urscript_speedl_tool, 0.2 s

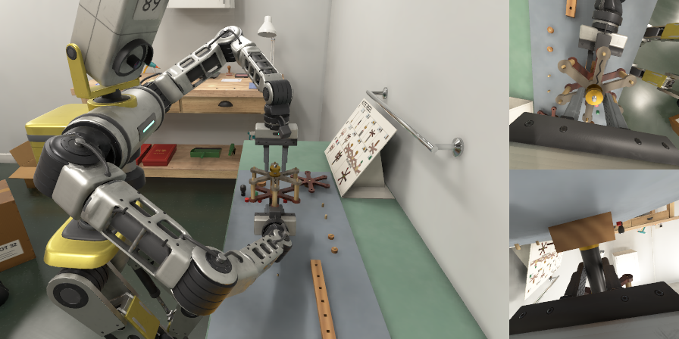R 58 542 831, 3 14 99, -100 0 3, 29. L 58 402 832, 0 100 0, -100 0 5, 36. Base. Camera 1386, 0 44 90, 100 0 0

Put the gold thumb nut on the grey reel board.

speedl(in_tool([0.000, 0.000, 0.000, 0.00, 0.00, 0.00]), a=5) # right
rq_move(255) # right
speedl(in_tool([-0.004, 0.000, -0.001, 0.00, 0.00, 1.95]), a=5) # left
rq_move(172) # left
set_base([0.000, 0.000, 0.00])
